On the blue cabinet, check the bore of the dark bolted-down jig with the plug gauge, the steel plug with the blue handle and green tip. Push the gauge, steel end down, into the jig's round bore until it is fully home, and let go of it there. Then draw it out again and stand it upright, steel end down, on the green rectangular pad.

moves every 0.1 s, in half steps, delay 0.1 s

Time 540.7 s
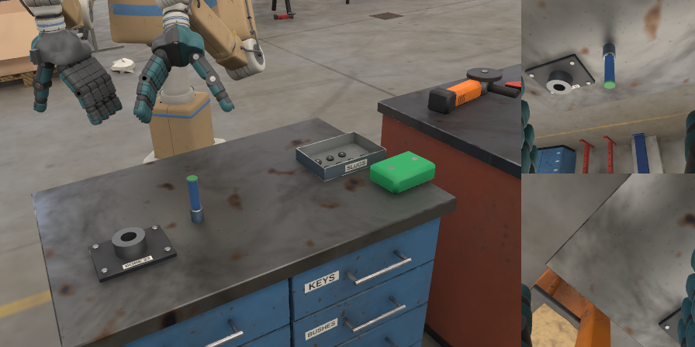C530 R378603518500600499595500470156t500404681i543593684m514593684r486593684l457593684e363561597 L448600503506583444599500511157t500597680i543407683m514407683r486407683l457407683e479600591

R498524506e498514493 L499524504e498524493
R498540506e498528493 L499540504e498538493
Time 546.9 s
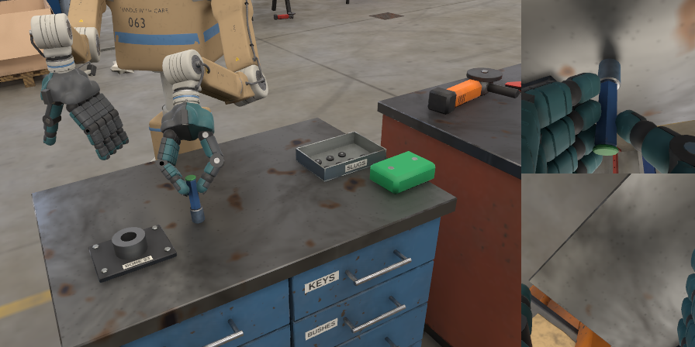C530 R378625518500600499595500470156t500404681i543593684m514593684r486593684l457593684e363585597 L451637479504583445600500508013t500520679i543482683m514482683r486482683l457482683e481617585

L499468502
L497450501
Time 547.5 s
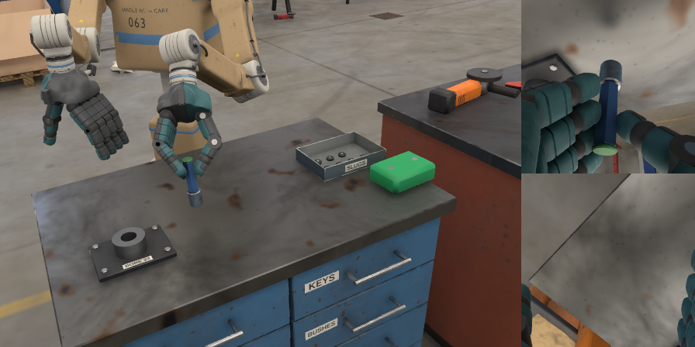C530 R378625518500600499595500470156t500404681i543593684m514593684r486593684l457593684e363585597 L451624479504583444600500508012t500520679i543482683m514482683r486482683l457482683e481613580

L462458475493506502500
L443476462491510503500
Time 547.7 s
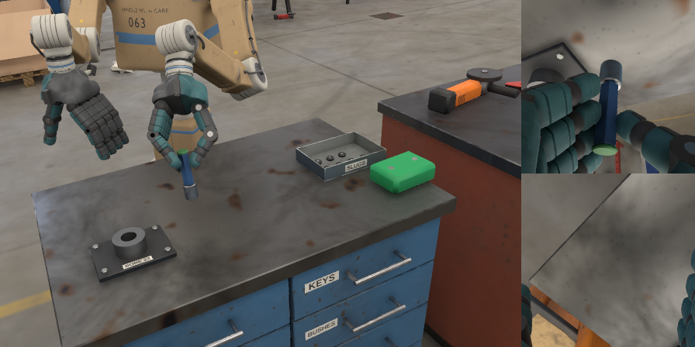C530 R378625518500600499595500470156t500404681i543593684m514593684r486593684l457593684e363585597 L448619477503582443600501506012t500520679i543482683m514482683r486482683l457482683e480610578

L427486453489512503500
L420494448488514504500
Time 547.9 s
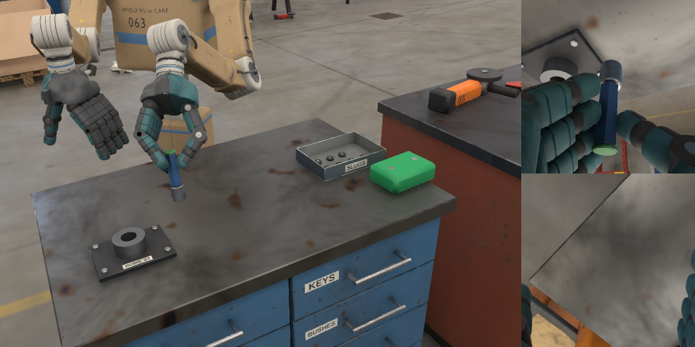C530 R378626518500600499595500470156t500404681i543593684m514593684r486593684l457593684e363585597 L442618472500581441600502502012t500520679i543482683m514482683r486482683l457482683e476608575

L418494448488514504500
L427498453488512504500
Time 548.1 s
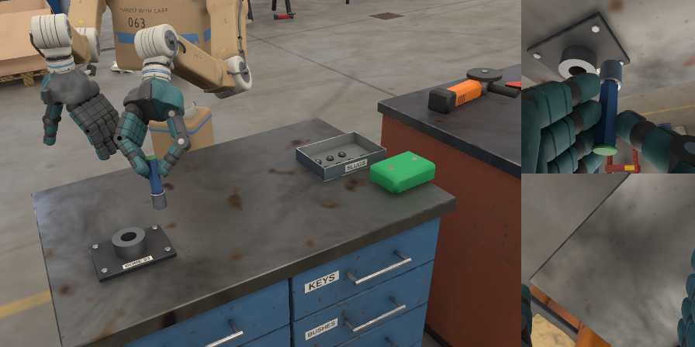C530 R377626518500600499595500470156t500404681i543593684m514593684r486593684l457593684e363585597 L431618464495578437600504496012t500520679i543482683m514482683r486482683l457482683e467605573

L435502460488510504500
L458512475491508503500
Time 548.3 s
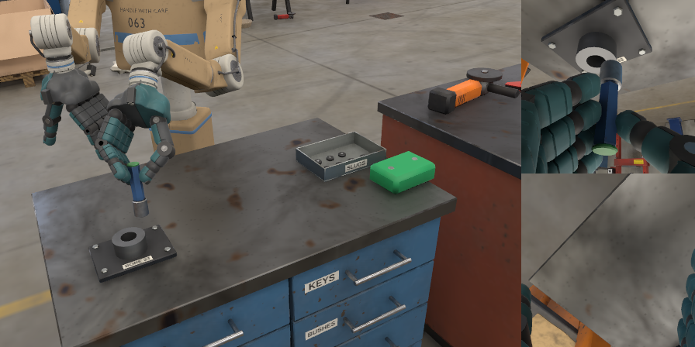C530 R378626518500600499595500470156t500404681i543593684m514593684r486593684l457593684e363585597 L424619459491576435600505493012t500520679i543482683m514482683r486482683l457482683e462604571

R500496506 L476518490
L490514499
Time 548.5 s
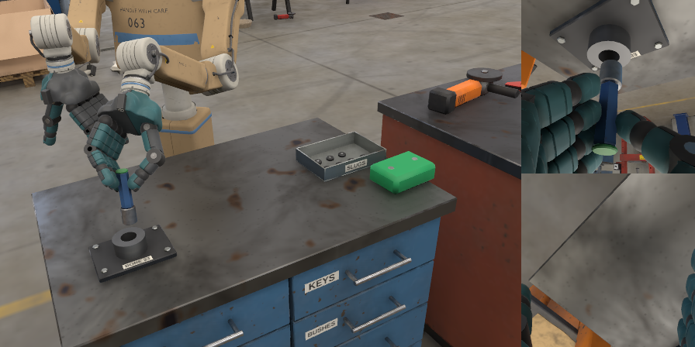C530 R378626518500600499595500470156t500404681i543593684m514593684r486593684l457593684e363585597 L421621457490574434599505491012t500520679i543482683m514482683r486482683l457482683e461604572

hold
L499494504498502499500
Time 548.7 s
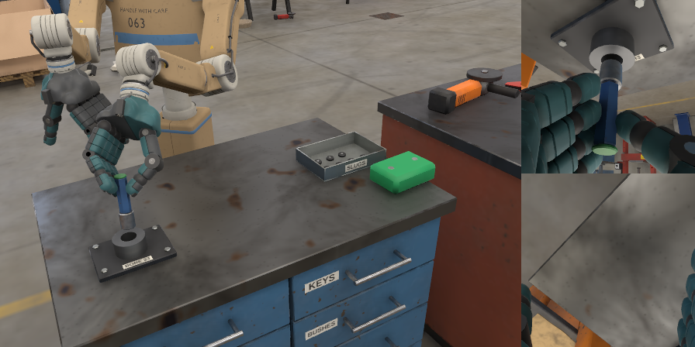C530 R378625518500600499595500470156t500404681i543593684m514593684r486593684l457593684e363585597 L421622457490574434599505491012t500520679i543482683m514482683r486482683l457482683e460604572

hold
hold
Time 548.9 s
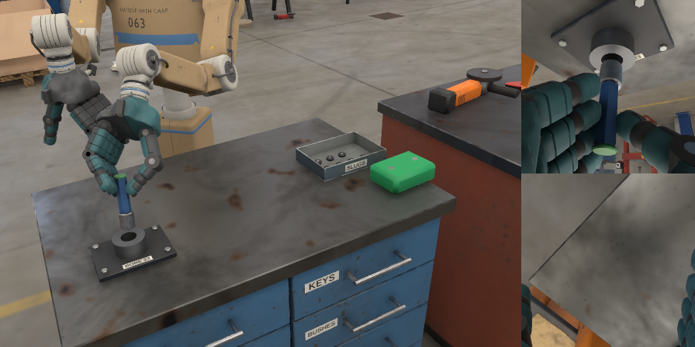C530 R378625518500600499595500470156t500404681i543593684m514593684r486593684l457593684e363585597 L421622457489574434599505490012t500520679i543482683m514482683r486482683l457482683e460604572

L500500494499500504500
L501508484498500506500
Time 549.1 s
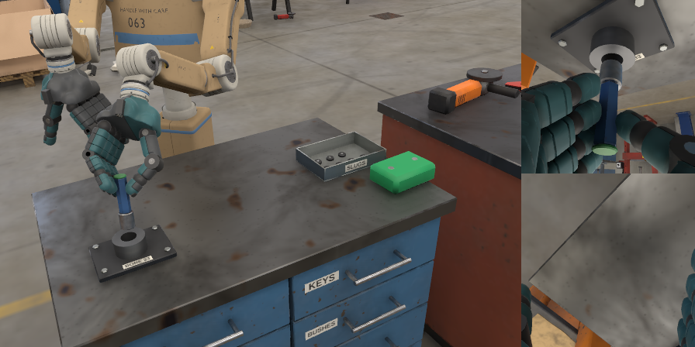C530 R378625518500600499595500470156t500404681i543593684m514593684r486593684l457593684e363585597 L421622457489574433599505490012t500520679i543482683m514482683r486482683l457482683e460604572

L502508488
L501506498
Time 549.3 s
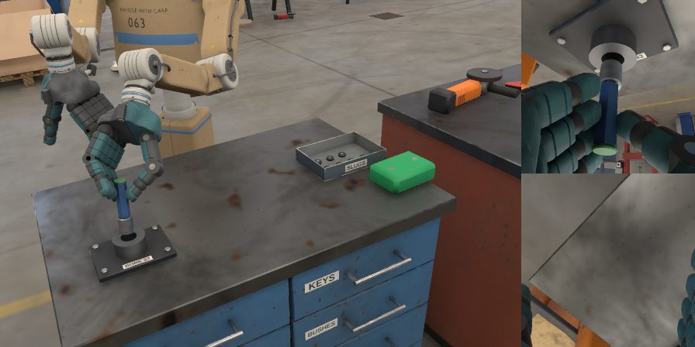C530 R378625518500600499595500470156t500404681i543593684m514593684r486593684l457593684e363585597 L421624454488573433599507490012t500520679i543482683m514482683r486482683l457482683e461603571

L499504504
L500504506
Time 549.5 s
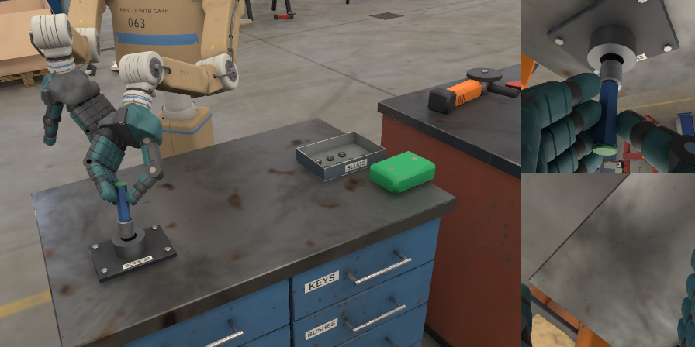C530 R378625518500600499595500470156t500404681i543593684m514593684r486593684l457593684e363585597 L421626454487573433599508490012t500520679i543482683m514482683r486482683l457482683e461604572

L499500508
L501498511
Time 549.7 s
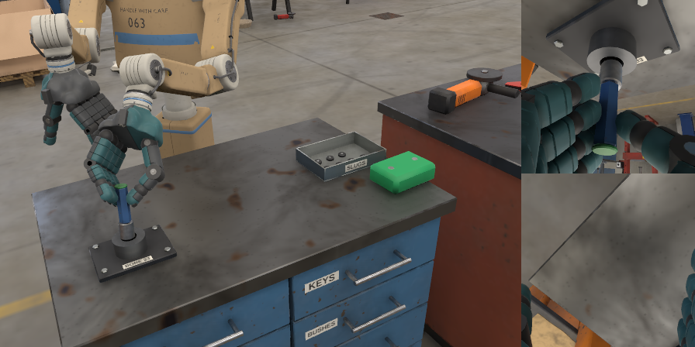C530 R378625518500600499595500470156t500404681i543593684m514593684r486593684l457593684e363585597 L421626454487573433599508490012t500520679i543482683m514482683r486482683l457482683e461604572

L500496513
L500496513
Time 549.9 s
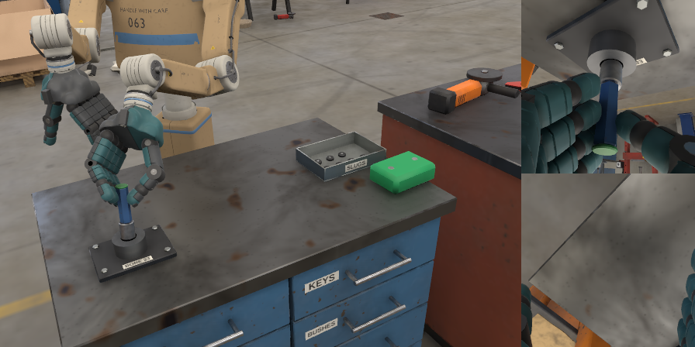C530 R378626518500600499595500470156t500404681i543593684m514593684r486593684l457593684e363585597 L421627455487573433599508490012t500520679i543482683m514482683r486482683l457482683e461605572

L498498506504500499500m500508497r500508497
L497500495511500499500
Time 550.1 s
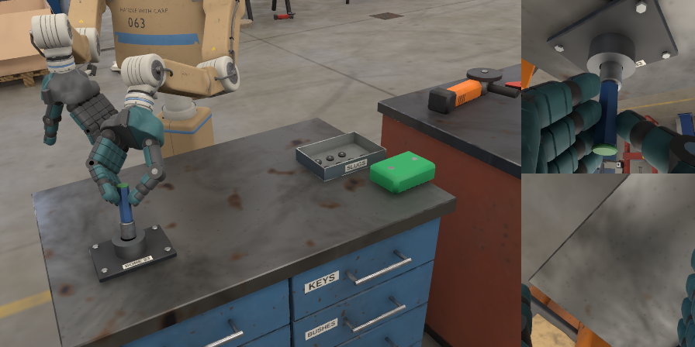C530 R378625518500600499595500470156t500404681i543593684m514593684r486593684l457593684e363585597 L421627455487574434599508490012t500520679i543482683m514482683r486482683l457482683e461605572

L498502487517500499500
L498504487520500498500
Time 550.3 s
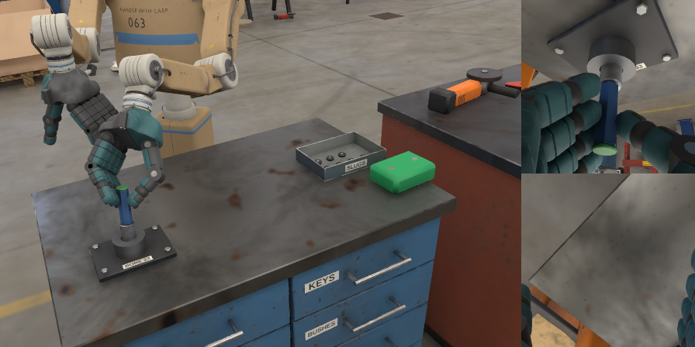C530 R378625518500600499595500470156t500404681i543593684m514593684r486593684l457593684e363585597 L421629453488578439599508490012t500520679i543482683m514482683r486482683l457482683e460600569

L497506489518500497500
L496510492515500499500
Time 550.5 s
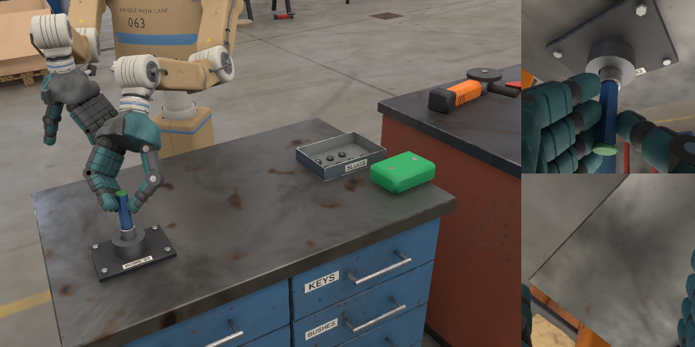C530 R378626518500600499595500470156t500404681i543593684m514593684r486593684l457593684e363585597 L421630452488582443599508491012t500520679i543482683m514482683r486482683l457482683e459597567

L499514497511500499500
L499512502506500500500
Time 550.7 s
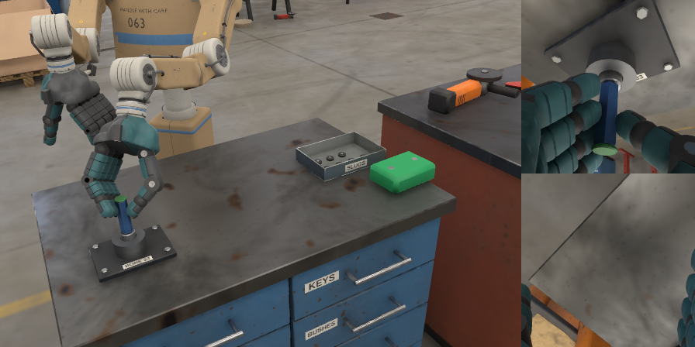C530 R378625518500600499595500470156t500404681i543593684m514593684r486593684l457593684e363585597 L421632450489585449599508491012t500520679i543482683m514482683r486482683l457482683e456589563

L500510506
L500504506t500487496
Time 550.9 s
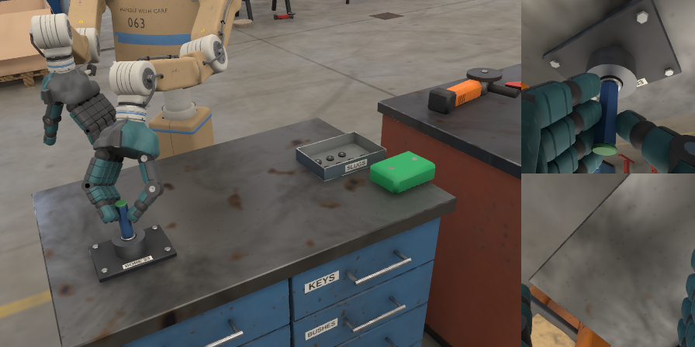C530 R378625518500600499595500470156t500404681i543593684m514593684r486593684l457593684e363585597 L421634450489586450599508491012t500520679i543482683m514482683r486482683l457482683e455588563

L499502508
hold
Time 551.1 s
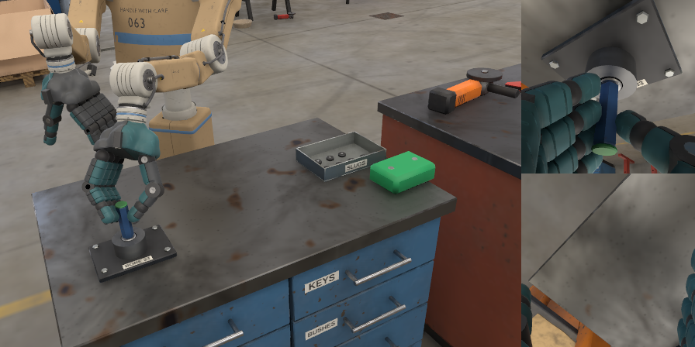C530 R378625518500600499595500470156t500404681i543593684m514593684r486593684l457593684e363585597 L421634450489586449599508491012t500520679i543482683m514482683r486482683l457482683e455588563

hold
hold
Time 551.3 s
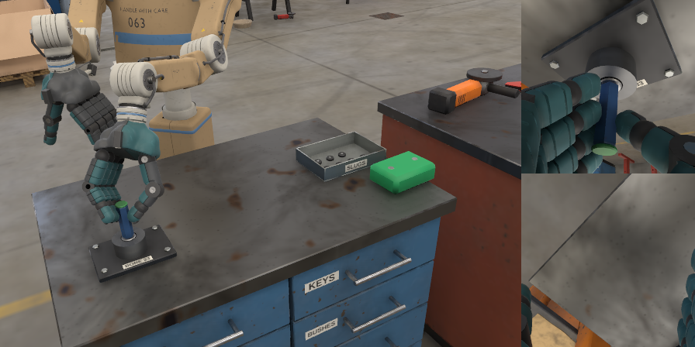C530 R378625518500600499595500470156t500404681i543593684m514593684r486593684l457593684e363585597 L421634450489585449599508491012t500520679i543482683m514482683r486482683l457482683e455588563

L500498506t500493498i500503499m500504498r500504498l500503499
L500496506t500499500i500501500m500501500r500501500l500501500
Lt500501500i500499500m500499500r500499500l500499500
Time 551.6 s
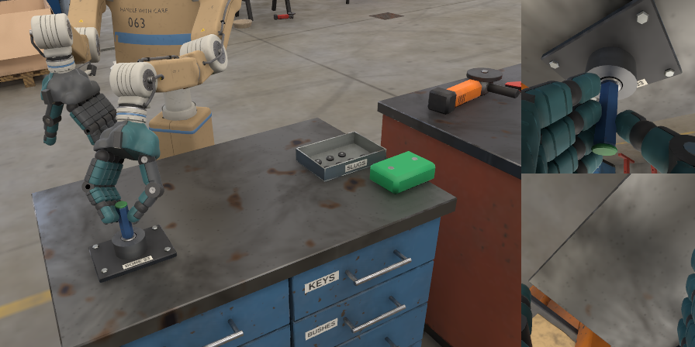C530 R378626518500600499595500470156t500404681i543593684m514593684r486593684l457593684e363585597 L421634450489586449599508491013t500520679i543482683m514482683r486482683l457482683e455588563

Lt500502500i500498500m500498500r500498500l500498500
Lt500502500i500498500m500498500r500498500l500498500
Lt500503500i500497500m500497500r500497500l500497500
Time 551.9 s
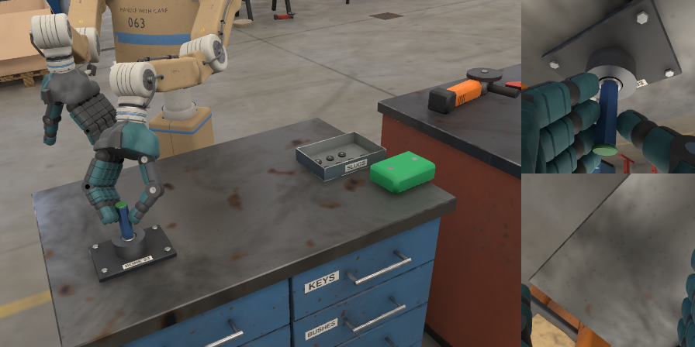C530 R378625518500600499595500470156t500404681i543593684m514593684r486593684l457593684e363585597 L421634450489586450599508491017t500523680i543480684m514480684r486480684l457480684e455588563

Lt500510500i500491500m500491500r500491500l500491500
Lm500491500r500489500
Lr500493500
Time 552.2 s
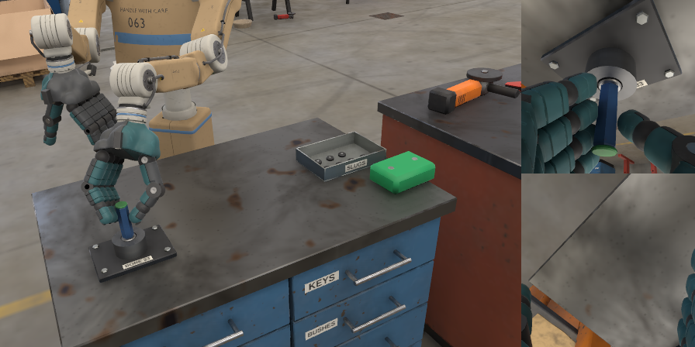C530 R378625518500600499595500470156t500404681i543593684m514593684r486593684l457593684e363585597 L421634450489586450599508491026t500527680i543475684m514475684r486475684l457475684e455588563

hold
Lr500499500
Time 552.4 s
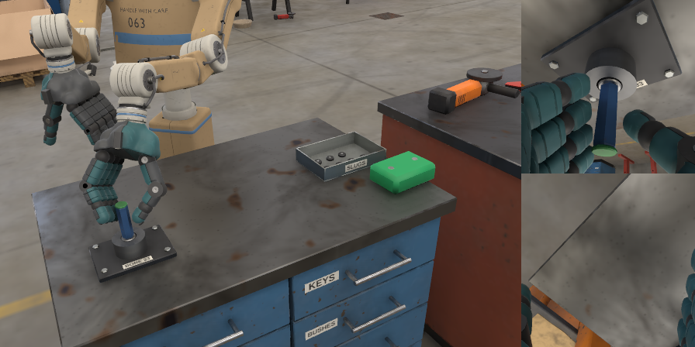C530 R378625518500600499595500470156t500404681i543593684m514593684r486593684l457593684e363585597 L421634450489586450599508491034t500531680i543471684m514471684r486471684l457471684e455588563

L497492508t500503501i500497500m500497500r500497500l500497500
L498490512499500497500t500508501i500492500m500492500r500492500l500492500
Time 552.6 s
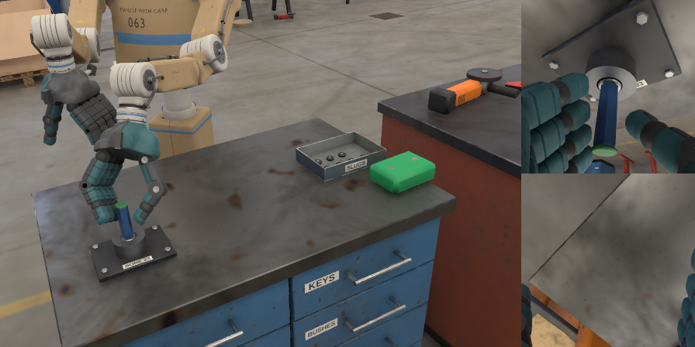C530 R378625518500600499595500470156t500404681i543593684m514593684r486593684l457593684e363585597 L421634450489586450599508491036t500532680i543470684m514470684r486470684l457470684e455588563

L499488516496500494500t500514501i500487500m500487500r500487500l500487500
L498488518494498492500t500513500i500488500m500488500r500488500l500488500
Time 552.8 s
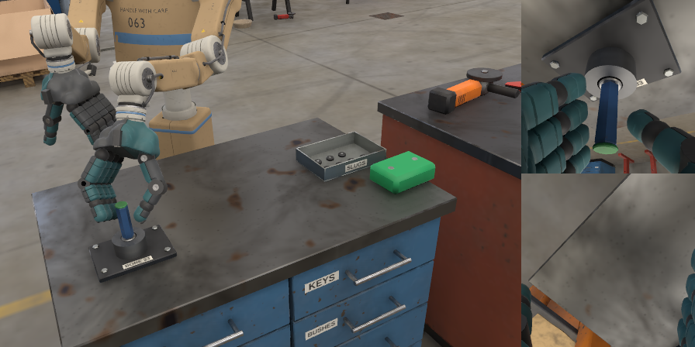C530 R378625518500600499595500470156t500404681i543593684m514593684r486593684l457593684e363585597 L421633451490585449599506491044t500535681i543466684m514466684r486466684l457466684e455589563

L496486518494498494500
L496484518494498494500
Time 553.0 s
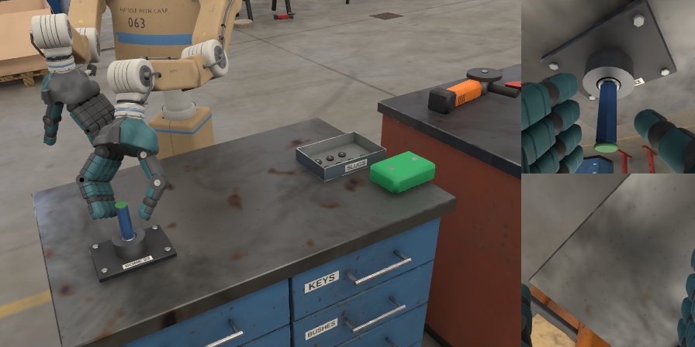C530 R378625518500600499595500470156t500404681i543593684m514593684r486593684l457593684e363585597 L420633452492584447600504492059t500543681i543458684m514458684r486458684l457458684e455592565

L499488516496498492500
L498492512497498495500
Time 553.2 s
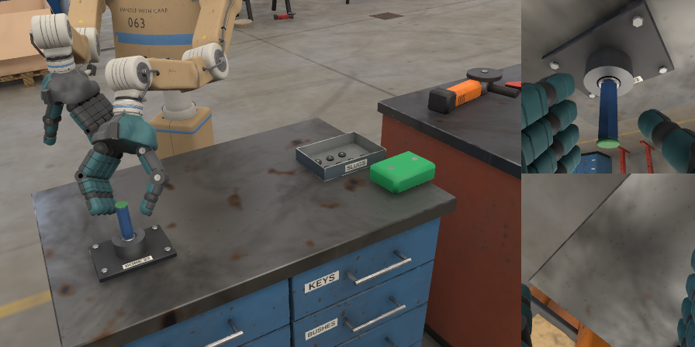C530 R378625518500600499595500470156t500404681i543593684m514593684r486593684l457593684e363585597 L421631454495583445600501492063t500546681i543457684m514457684r486457684l457457684e455595566

hold
hold
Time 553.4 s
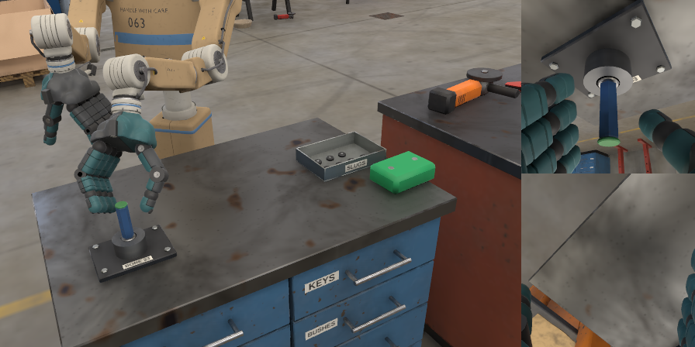C530 R378625518500600499595500470156t500404681i543593684m514593684r486593684l457593684e363585597 L420631454496583444600500493064t500546680i543456684m514456684r486456684l457456684e454596567

hold
L500498500t500497500i500503500m500503500r500503500l500503500
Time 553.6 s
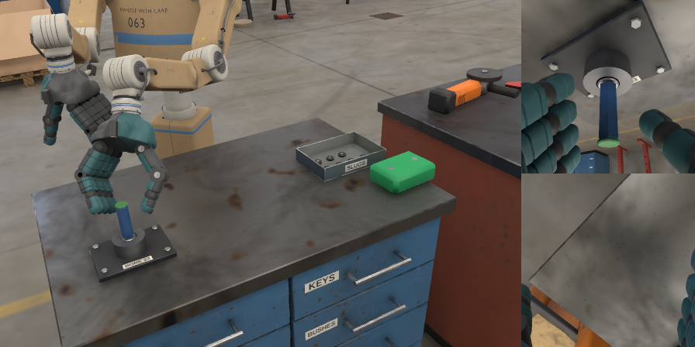C530 R378625518500600499595500470156t500404681i543593684m514593684r486593684l457593684e363585597 L420631454496583444600500493064t500547680i543456684m514456684r486456684l457456684e454596567

L499502496t500491500i500509500m500509500r500509500l500509500
L498504493t500488500i500512500m500512500r500512500l500512500
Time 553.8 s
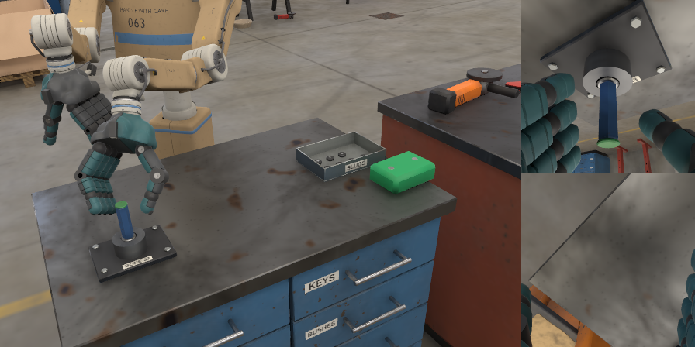C530 R378625518500600499595500470156t500404681i543593684m514593684r486593684l457593684e363585597 L420632454496583444600500493063t500546680i543458684m514458684r486458684l457458684e454595567

L498504493t500488500i500513500m500513500r500513500l500513500
L498504493t500498500i500501500m500501500r500501500l500501500
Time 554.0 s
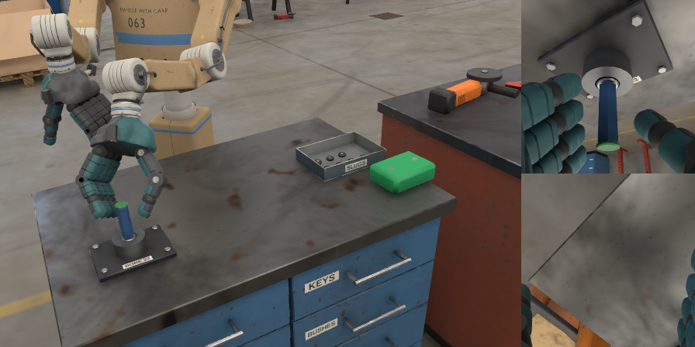C530 R378625518500600499595500470156t500404681i543593684m514593684r486593684l457593684e363585597 L420633452496583445600500493048t500539681i543465684m514465684r486465684l457465684e454594566

L499504496t500492498i500503499m500503499r500503499l500503499
Lt500495500i500503500m500503500r500503500l500503500
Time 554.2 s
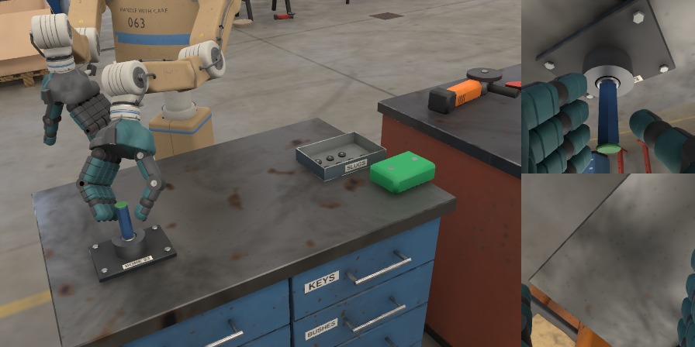C530 R378625518500600499595500470156t500404681i543593684m514593684r486593684l457593684e363585597 L420634451496583445600500493043t500537681i543468684m514468684r486468684l457468684e453593566

Lt500495499i500503499m500503499r500503499l500503499
Lt500490497i500505499m500505499r500505499l500505499
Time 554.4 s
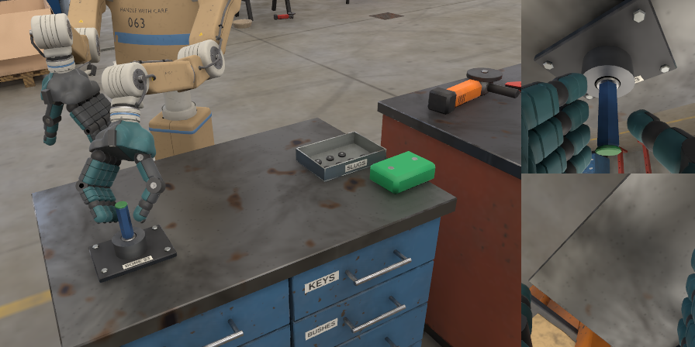C530 R378625518500600499595500470156t500404681i543593684m514593684r486593684l457593684e363585597 L420634451496583445600500493037t500533680i543470683m514470683r486470683l457470683e453592565

Lt500499500i500501500m500501500r500501500l500501500
L499496504t500496499i500502500m500502500r500502500l500502500
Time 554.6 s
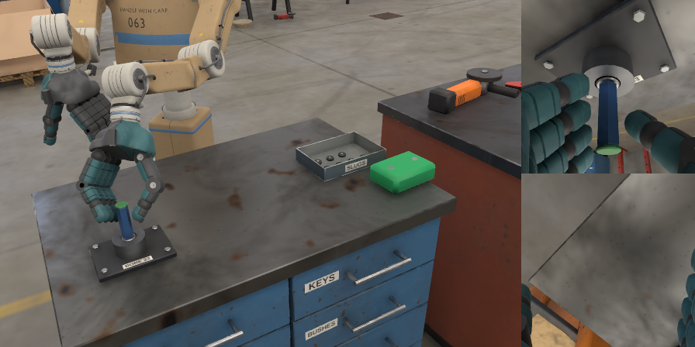C530 R378625518500600499595500470156t500404681i543593684m514593684r486593684l457593684e363585597 L420634451496583444600500493031t500529679i543472683m514472683r486472683l457472683e453592565

Lt500499502i500503501m500503501r500503501l500503501
Lt500493501i500509500m500509500r500509500l500509500
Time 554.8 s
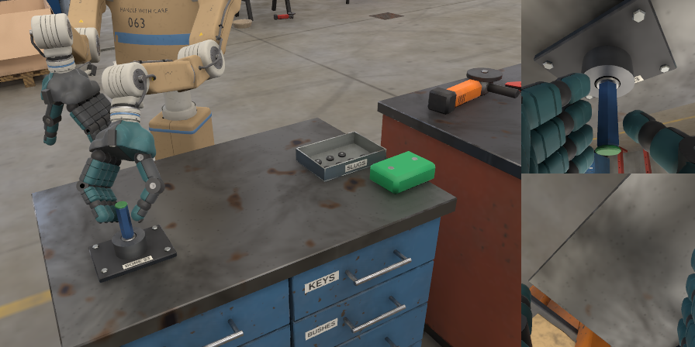C530 R378625518500600499595500470156t500404681i543593684m514593684r486593684l457593684e363585597 L420634451496583444600500493031t500529679i543473683m514473683r486473683l457473683e453592565

Lt500491501i500511500m500511500r500511500l500511500
Lt500498500i500501500m500501500r500501500l500501500
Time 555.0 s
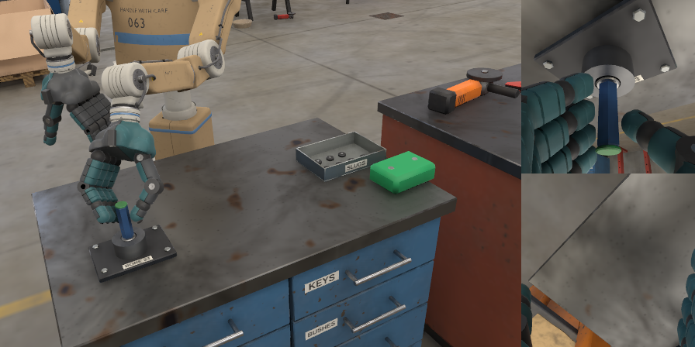C530 R378625518500600499595500470156t500404681i543593684m514593684r486593684l457593684e363585597 L420634450496583444600500493024t500527680i543477683m514477683r486477683l457477683e453592565

Lt500493498i500502499m500502499r500502499l500502499
Lt500487495i500504498m500504498r500504498l500504498
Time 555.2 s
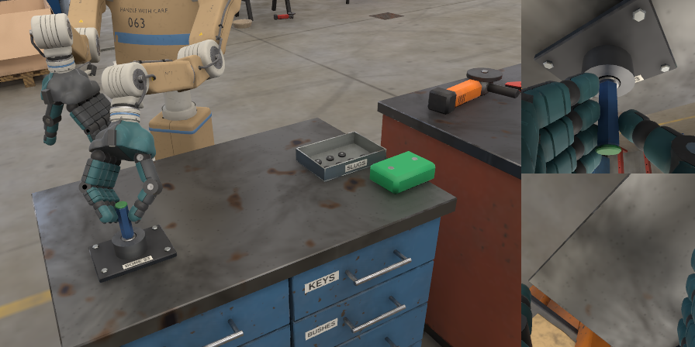C530 R378625518500600499595500470156t500404681i543593684m514593684r486593684l457593684e363585597 L420634450496583444600500493019t500524680i543479683m514479683r486479683l457479683e453592565

Lt500483494i500508498m500508498r500508498l500508498
hold
